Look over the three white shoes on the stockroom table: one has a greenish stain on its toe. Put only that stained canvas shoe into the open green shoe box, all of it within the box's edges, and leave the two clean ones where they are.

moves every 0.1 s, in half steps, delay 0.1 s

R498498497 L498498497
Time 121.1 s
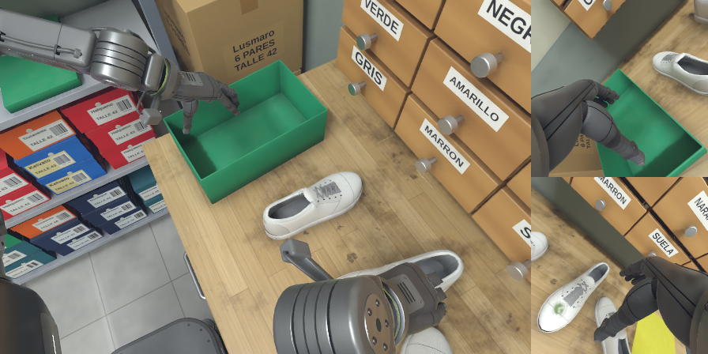C560 R528614270500600500591500542080t513490603i518589604m503590605r489590602l476588586e493567185 L465629355500600500409500458081t513510603i518411604m503410605r489410602l476412586e370576358

Lt500501500i500498500
Lt500507497i500492496m500495498r500498499
R499500498 Lt500514493i500488493m500490494r500492496l500496497
Lt499517489i500483489m500482488r500486492l499491493
Lt499514489i500484489m500487490r500485490l498485486
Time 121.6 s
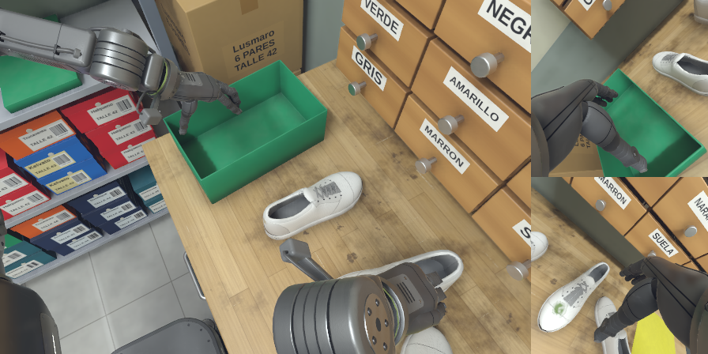C560 R528614270500600500591500542080t513490603i518589604m503590605r489590602l476588586e493567185 L465629355500600500409500458081t513519599i518405602m503404602r489405600l477411585e370576358

Lt500509491i500488490m500491493
Li500492492m500494495r500494495l499491491
Lr500495495
Li500498497l499497497
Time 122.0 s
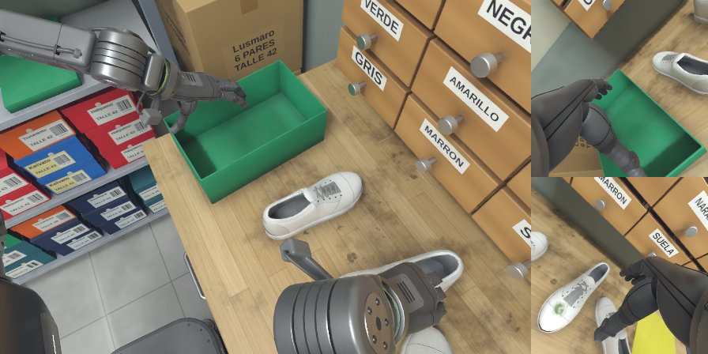C560 R528614271500600500591500542080t513490603i518589604m503590605r489590602l476588586e493567185 L465629355500600500409500458081t512531589i518391591m503391592r489392591l475399574e370576358

L497498499l499497496
L493498504l499497496
L488496510501500497500e486508500
L480494518499502496500e474516500
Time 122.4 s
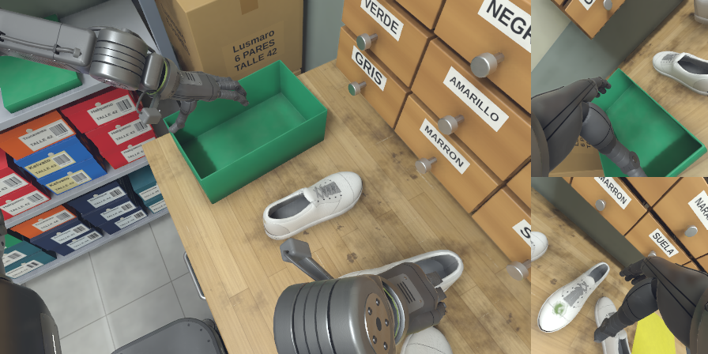C560 R528614270500600500591500542080t513490603i518589604m503590605r489590602l476588586e493567185 L465629356500600500409500458081t512531589i518390590m503389591r489389588l475397572e369576358

R498498497 L473494525500504493500e462526501
L470496527499506491500l499498497e454538504
L469500525498510489500e453550505
L474506519496516486500e456562505
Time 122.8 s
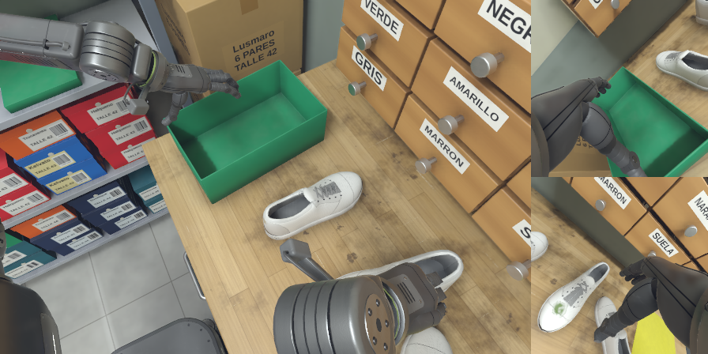C560 R528614270500600500591500542080t513490603i518589604m503590605r489590602l476588586e493567185 L461629360504600499408504460081t512531589i518390590m503389591r489389588l475396572e363581358

L484510508495522484500e462574508
L497514492495530482500e476584511
L512514475497536481500e491594515
L531514456499544477500e515594519
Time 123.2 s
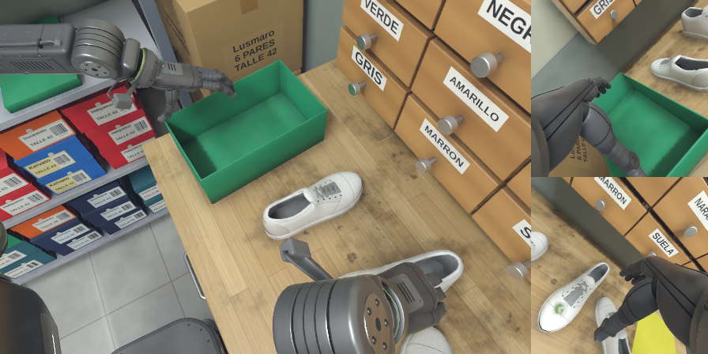C560 R528614270500600500591500542080t513490603i518589604m503590605r489590602l476588586e493567185 L459631362514599495404512473081t512531589i518390590m503389591r489389588l475396572e356593359

L548508435504552476500e534598523
Re501502502 L563500418508556476500e558586522
L571490403512560475500e575570523
L576480393518564474500e585552521
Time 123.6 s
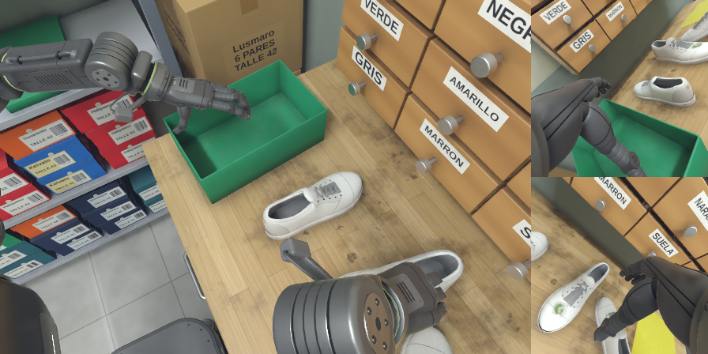C560 R528614271500600500591500542080t513490603i518589604m503590605r489590602l476588586e493566185 L468632351525596491403525502081t512531589i518390590m503389591r489389588l474396572e360608363

L573472385523564473500e593528518
L566468385527560475500e595510514
L556466392528556477500e590496510
L543468402527550480500e578486506
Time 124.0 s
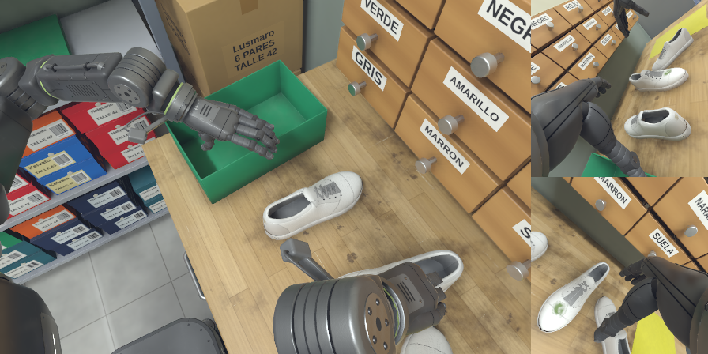C560 R528614270500600500591500542080t513490603i518589604m503590605r489590602l476588586e493567185 L482627330537593493418536545081t512531589i518390590m503389591r489389588l474396571e379615366

L533472416527542482500e569478503
L524476431522534486500e553476501
L516482449518526491500e545480499
L509488466513516494500e526486500
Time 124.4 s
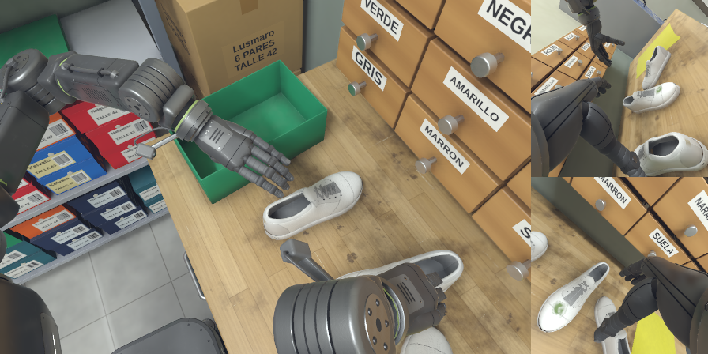C560 R528614270500600500591500542080t513490603i518589604m503590605r489590602l476588586e493567185 L487623319543590497433535565081t512531589i518390590m503389591r489389588l474396571e387612366

L504494481507508496500
hold
hold
hold
hold
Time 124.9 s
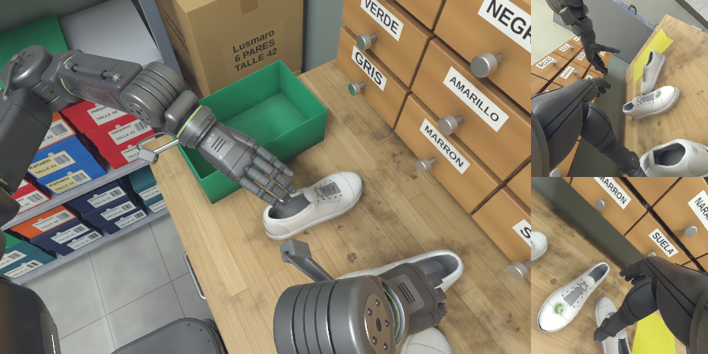C560 R528614270500600500591500542080t513490603i518589604m503590605r489590602l476588586e493566185 L488623316545589498437534570081t512531589i518390590m503389591r489389588l474395571e391610366

hold
L496498498
hold
hold
L498498497
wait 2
R499494484 L516502487501502502500t500496504i500505504m500505504r500504504l502504505
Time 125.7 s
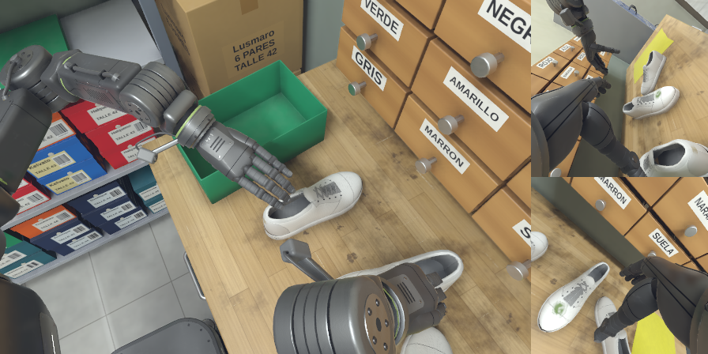C560 R528614270500600500591500542080t513490603i518589604m503590605r489590602l476588586e493566185 L488622316545589498437534570081t512531589i518390590m503389591r489389588l474395571e390610366

R501490468 L535508477504506502500r500505504l502505505
R501484447 L562516459507512507500t500496504i500505504m500505504l502505505
R503482428 L584522445511518510500i500505504m500505504r500505504l501503503
R504478418 L602526433515524512500t500498502i500505504m500504504r500504504
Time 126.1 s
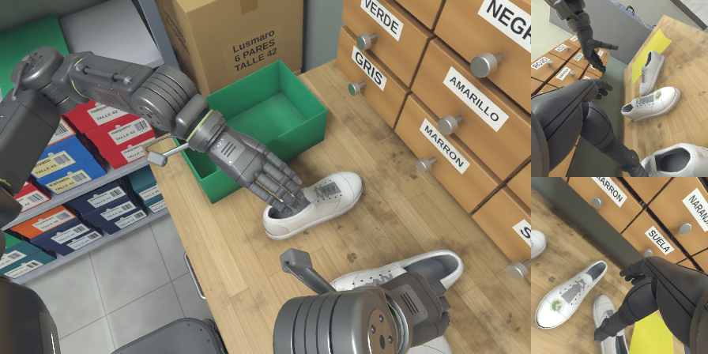C560 R528612265500600500591500542080t513490603i518589604m503590605r489590602l476588586e492567178 L494624312543590498439530573081t512527593i518395594m503394595r489394591l476401576e403611364

R503478414 L612528426516528513500e652494441
R501480425 L616530426517532515500t500497502i500502501m500502501
R499482441 L616534426520534516500t500498501r500501500
R499488465e490502473 L616538426520534516500t500495503i500504502m500503501
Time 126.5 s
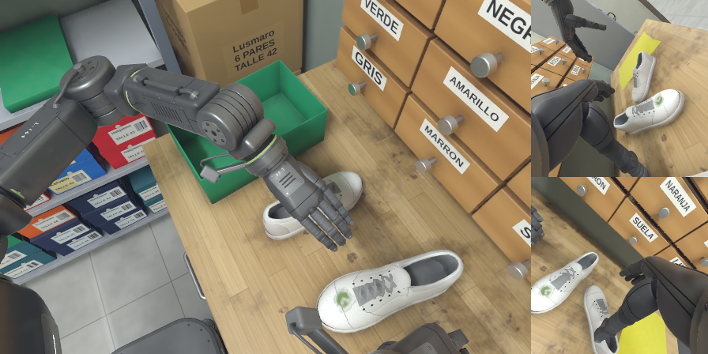C560 R529609253500600500591500542080t513490603i518589604m503590605r489590602l476588586e489569169 L511629302535594500449520583081t513525595i517399597m503398598r489397595l476401577e422610357

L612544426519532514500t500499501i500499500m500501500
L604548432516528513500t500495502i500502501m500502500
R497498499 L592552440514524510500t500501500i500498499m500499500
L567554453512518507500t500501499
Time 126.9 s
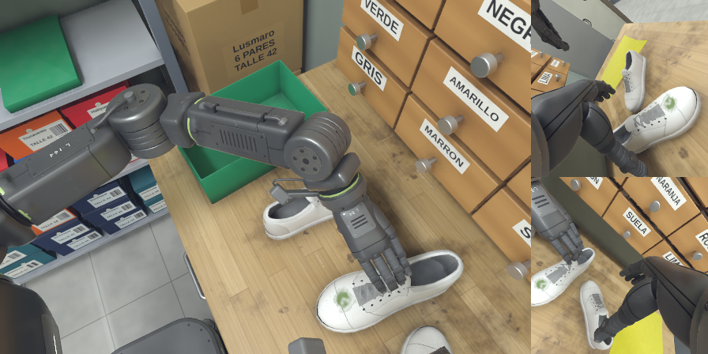C560 R529608249500600500591500542080t513490603i518589604m503590605r489590602l476588586e488569165 L532637289525597504466505594081t513521597i517401598m503400598r489398595l476402577e449610331

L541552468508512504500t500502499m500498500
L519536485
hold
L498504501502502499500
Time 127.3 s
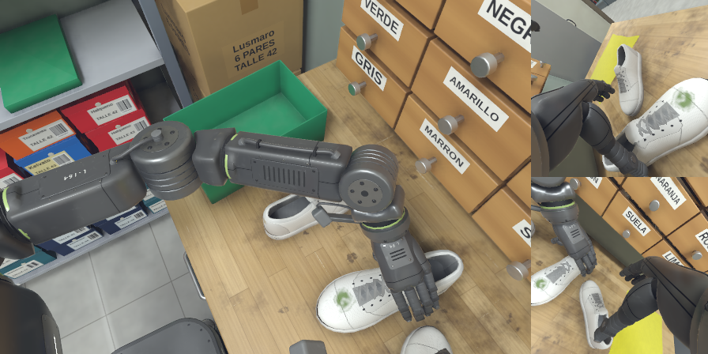C560 R529608248500600500591500542080t513490603i518589604m503590605r489590602l476588586e488569165 L540645284522597506473500596081t513522596i517399597m503399598r489398595l476402577e455611321

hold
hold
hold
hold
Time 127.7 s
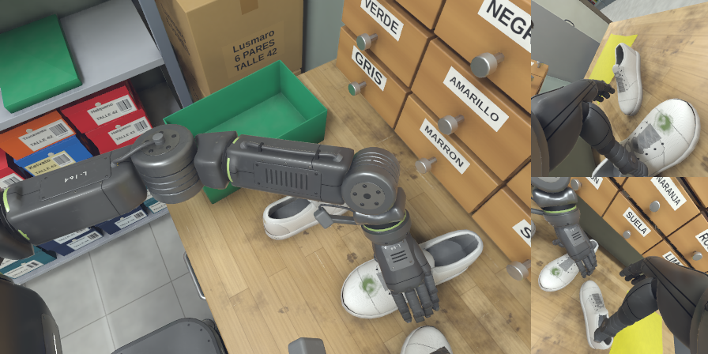C560 R529608248500600500591500542080t513490603i518589604m503590605r489590602l476588586e488569165 L540646284522597507474499596081t513522596i517399597m503398598r489398595l476402577e455611320

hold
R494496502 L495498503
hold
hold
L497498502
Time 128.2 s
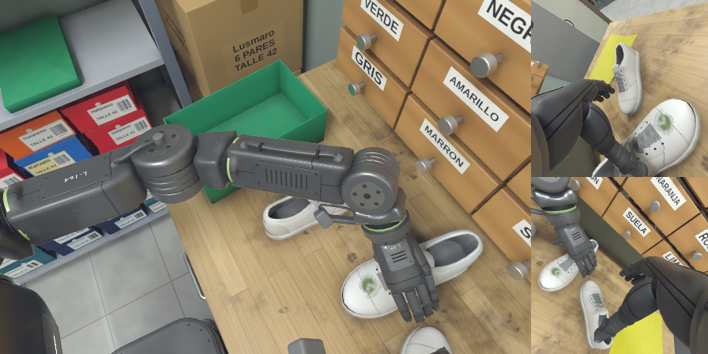C560 R529608248500600500591500542080t513490603i518589604m503590605r489590602l476588586e488569165 L540646284523597507474499596081t513522596i517399597m503398598r489398595l476402577e455611320

hold
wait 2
L504512507501498497500t500496502i500504502m500504502r500504503l500503503
L513526513503496493500t500494503m500502501
L523548521508492487500t500499501i500502501m500502501r500501501l500502501
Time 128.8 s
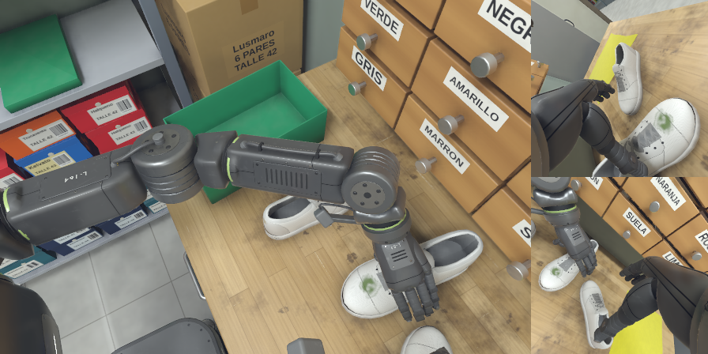C560 R529608248500600500591500542080t513490603i518589604m503590605r489590602l476588586e488569165 L541646284523597507473499596081t513522597i517400597m503399599r489399595l476402578e455611320

L531560525512490482500t500497502r500501501l500501501
L534568526512490482500t500489504i500505502m500504501
L531570522509492485500t500500501i500501501m500502501
L525564517t500495502i500503501m500502501
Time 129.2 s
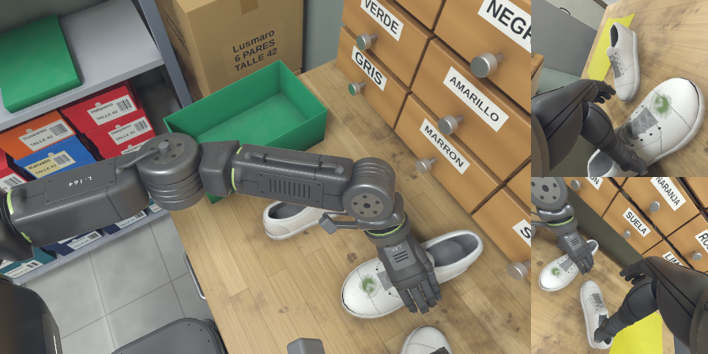C560 R529608248500600500591500542080t513490603i518589604m503590605r489590602l476588586e488569165 L546655288530594513468496595081t512516600i517403599m503401600r489401597l477405581e455616319

L520556513t500506498i500498500m500500501r500503502l500504503
L514544507t500499501i500502502m500503503r500506503
L508532504t500499501m500504503r500506503
L504518502t500496502i500505503m500505503r500506503l500504503
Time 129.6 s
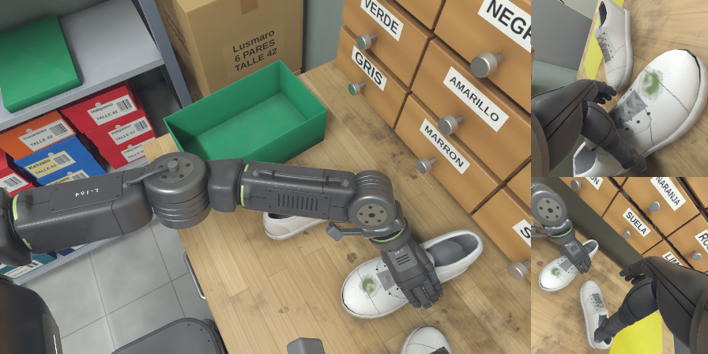C560 R529608248500600500591500542080t513490603i518589604m503590605r489590602l476588586e488569165 L551666291533593516467496594081t512516601i517404601m503404602r490405600l476408583e458620311

L498508501t500495502i500504502m500501500
Lt500488503i500506502m500503500
Lt500498501i500503501m500502501r500502500l500502501
Lt500498501i500504502m500504502r500505500l500504502
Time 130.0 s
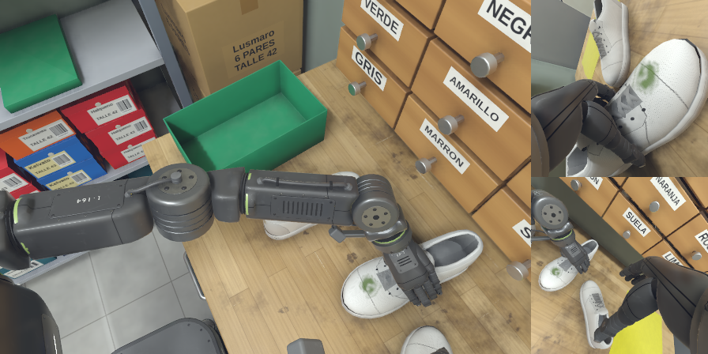C560 R529608248500600500591500542080t513490603i518589604m503590605r489590602l476588586e488569165 L552668291533593516466496594081t512510603i517409603m503407603r490410602l476411585e458620309

Li500501501r500505500
Lt500498501i500502501m500504501r500506500l500501501
Lt500496501i500504501m500505500r500506500l500499500
Lt500495500i500505500m500505500r500506500
